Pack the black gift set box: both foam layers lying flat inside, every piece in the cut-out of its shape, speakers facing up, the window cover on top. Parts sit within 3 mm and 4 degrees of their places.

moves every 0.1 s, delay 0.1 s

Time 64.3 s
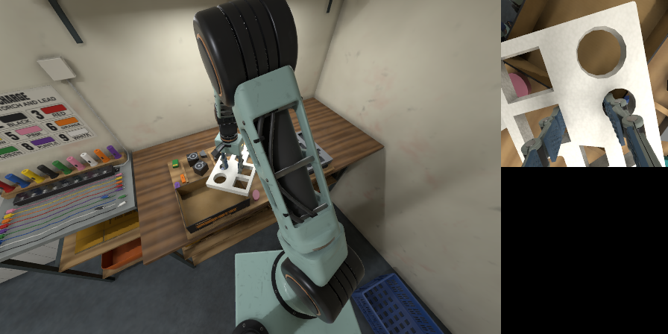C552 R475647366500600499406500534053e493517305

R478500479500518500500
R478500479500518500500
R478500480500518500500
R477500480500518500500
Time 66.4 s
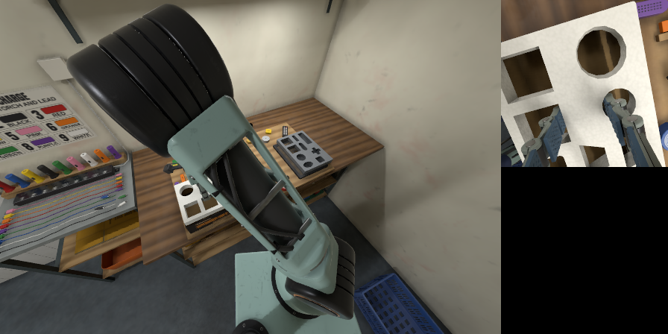C552 R448651342500600500456500590053e477519288

R499502501
R500502500
R500503500500499500500
R500504500
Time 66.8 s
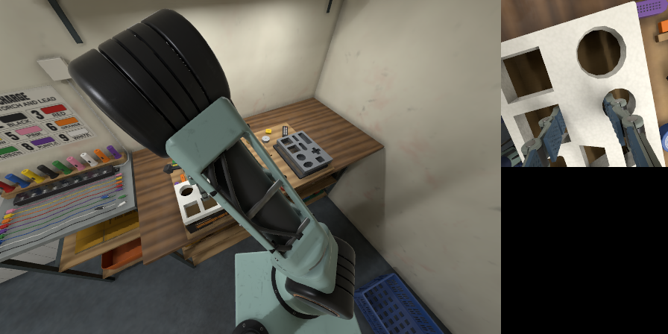C552 R448653342500600500456500590053e477519288

R500504500
R500504500
R501503500
hold
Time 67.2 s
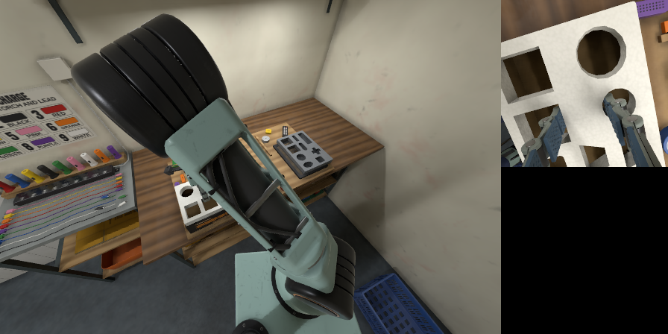C552 R448654342500600500456500590053e476520289

hold
hold
R500509500
R500518500
R500523500
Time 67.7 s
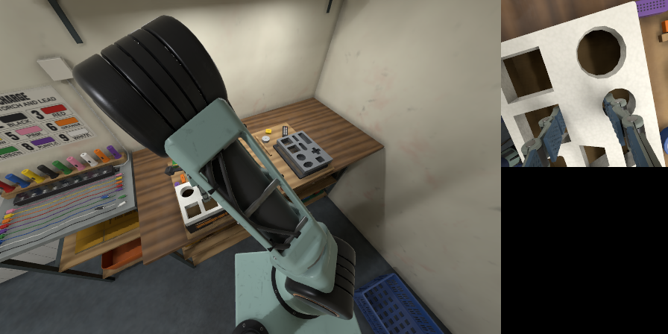C552 R448657342500600500456500590053e474522291

R500523500
R500520500
R500517500
R500512500
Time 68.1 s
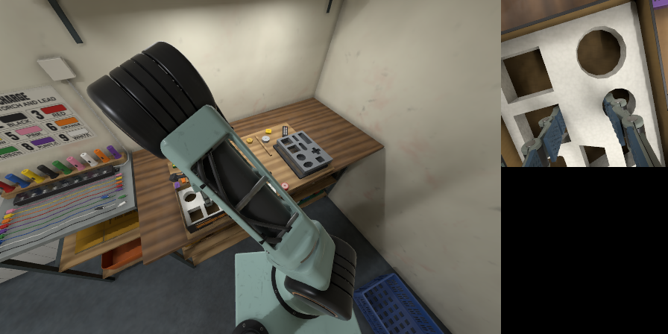C552 R448667342500600500456500590053e471527295

R500508500
hold
hold
hold
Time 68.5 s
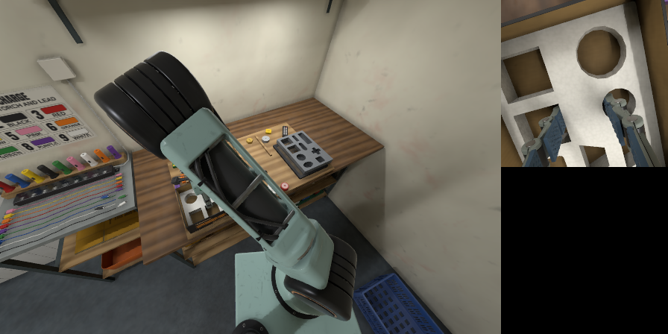C552 R448669342500600500456500590053e470528296

R500500500500500500511
hold
hold
hold
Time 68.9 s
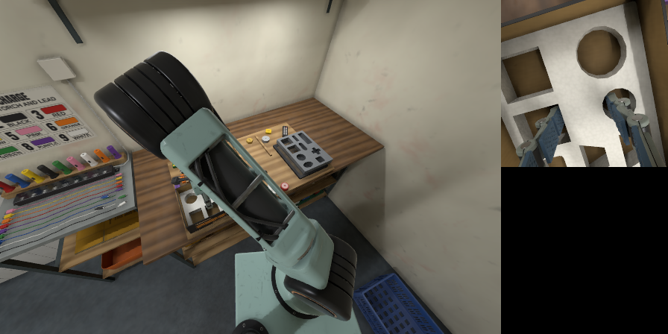C552 R448669342500600500456500590064e470528296

R500498500
R500488500
R500476500
R500461501
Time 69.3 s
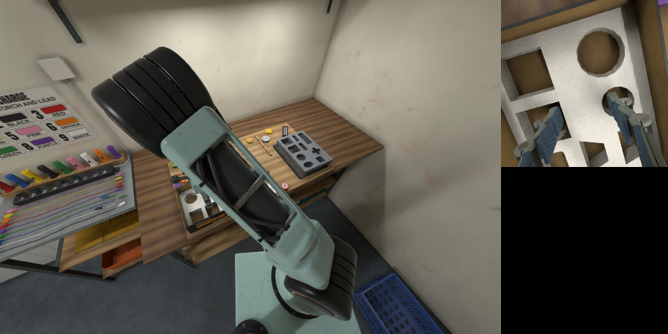C552 R448664342500600500456500590064e472525293

R500453505500499500497
R501459520
R501472537500499499496
R501486550
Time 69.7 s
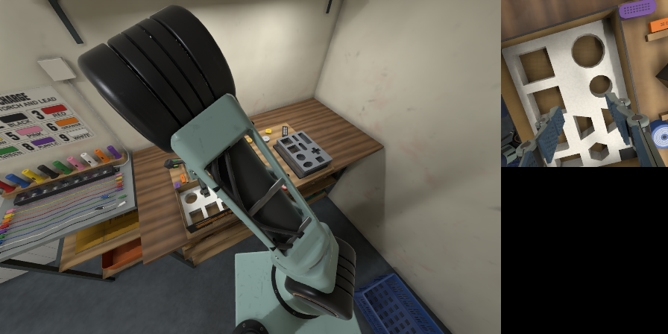C552 R448647351500600501455499589058e478519291

R502496555499499499497e492520530
R503500556500498500500e492524533
R503501556500498500497
R502501555501498501500
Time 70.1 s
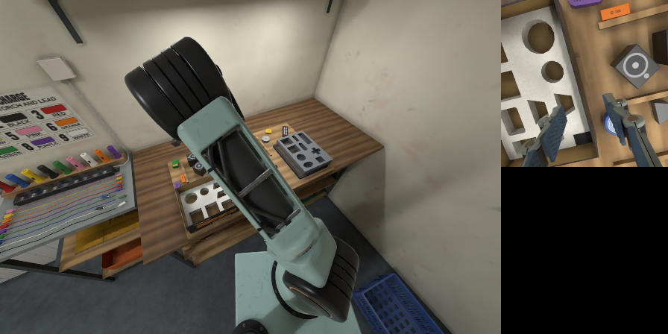C552 R449646375501600499453501588051e475530305

R502501556501498501497
R502500555
R502502554501499500500
R502513548501498500500
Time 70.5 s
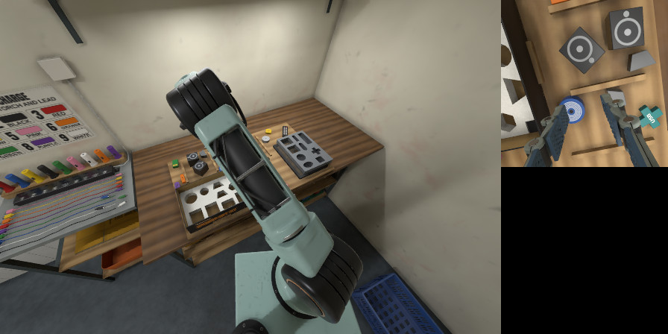C552 R451646399501600499451501587048e477545322

R501526540
R500533523
R499532508501500501497
R499523501
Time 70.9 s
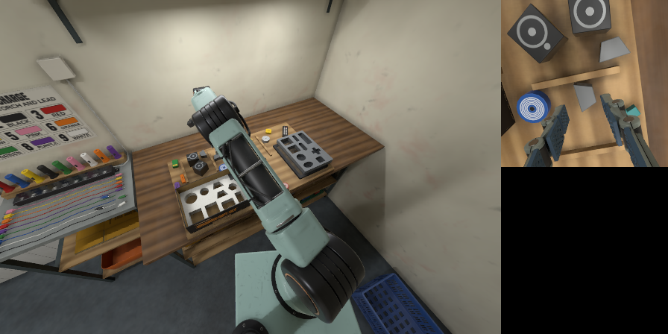C552 R451659410501600499449502586046e478561332

R500514500
R500506499
R499502500
hold
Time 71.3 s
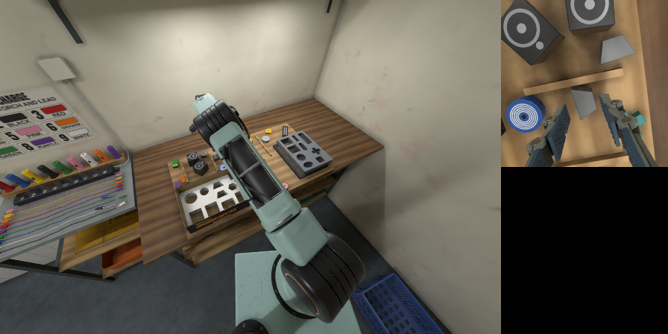C552 R451662410501600500449501586045e478562332

R500500500
R500501500
R500507500500499500500
R500514500500498500500
R500515500
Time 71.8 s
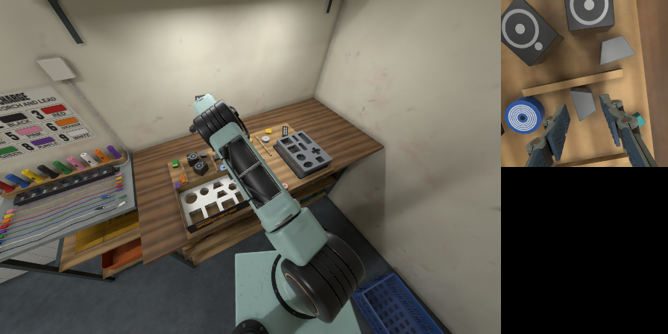C552 R451665410501600500448501586045e478564333

R500511500
hold
R500501500
hold
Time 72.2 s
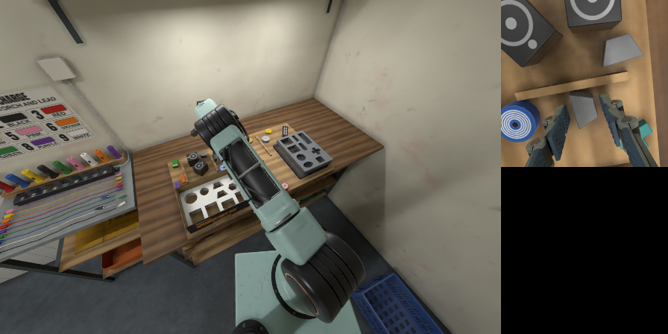C552 R451669410501600500448501585045e477565333

R500500500500500500476
hold
hold
hold
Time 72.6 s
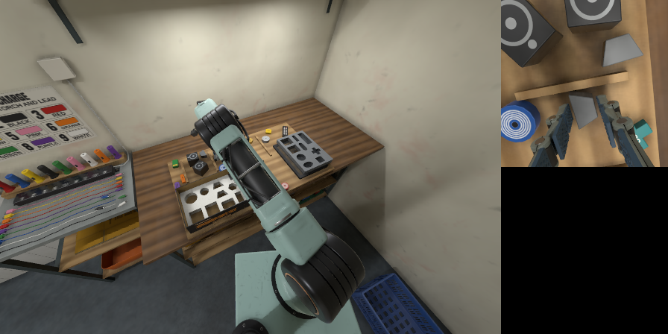C552 R451669410501600500448501585030e477565333

hold
hold
hold
hold
R500489500
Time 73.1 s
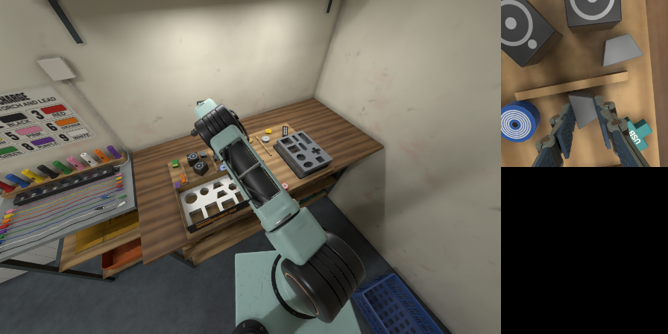C552 R451669410501600500448501585029e477565333

R500476500
R500463500
R500455498
R502454489
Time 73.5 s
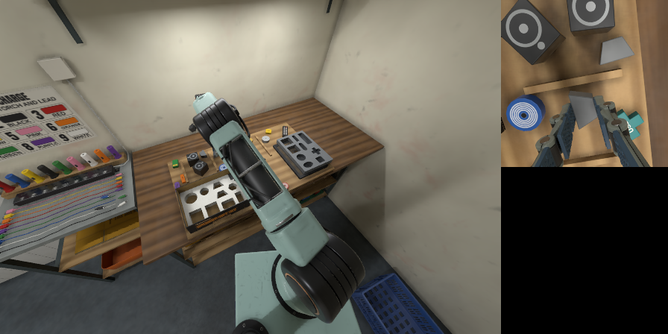C552 R451656410501600500448500585029e479557331

R505460477500501500500
R508475463e497456468
R510491453499501499500
R510499450499502499500
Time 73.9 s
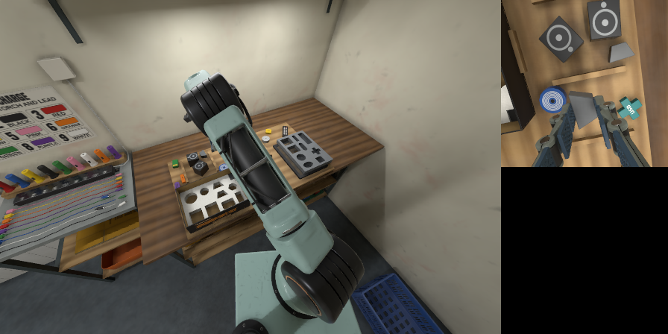C552 R453642398500600501449499586029e478537318

R511500449499502499500
R511500449499502499500
R511500449
R511500449499502500500
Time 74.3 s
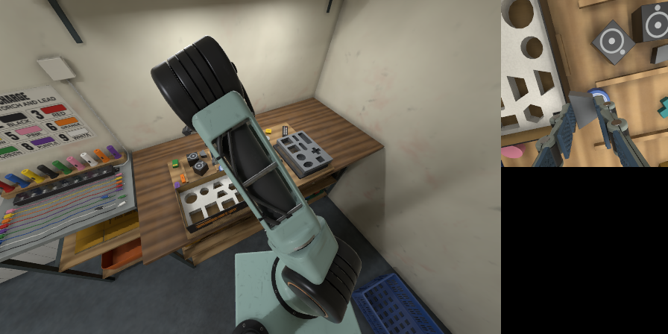C552 R458642375500600501451499587029e481523302

R511501450499502500500
R510507453499501499500
R508515459499501499500
R505526474
